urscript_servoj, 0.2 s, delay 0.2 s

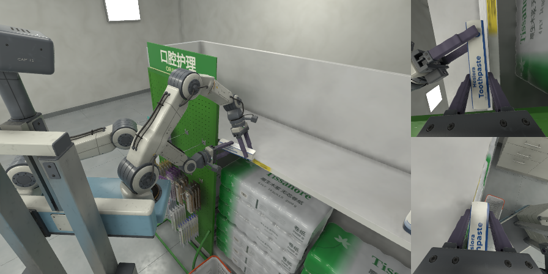R joints 43 34 91 -32 54 -79, 569 -594 37, -24 -36 -90, -83 56 -1, 41. L joints -69 70 69 21 -50 76, 618 -516 30, 60 -80 0, 0 0 -100, 38. Torso joints 906. Camera -272 -425 627, 85 3 -52, 4 -100 1
servoj([0.7451, 0.6008, 1.5938, -0.5607, 0.9503, -1.3847]) # right
rq_move(124) # right
servoj([-1.2059, 1.2211, 1.1956, 0.3586, -0.8770, 1.3339]) # left
rq_move(135) # left
set_torso([0.906])

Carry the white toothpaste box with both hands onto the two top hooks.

servoj([0.6013, 0.4123, 1.8822, -0.5506, 0.9832, -1.1005]) # right
rq_move(145) # right
servoj([-1.0913, 0.9945, 1.7285, 0.0280, -1.1481, 1.5633]) # left
rq_move(156) # left
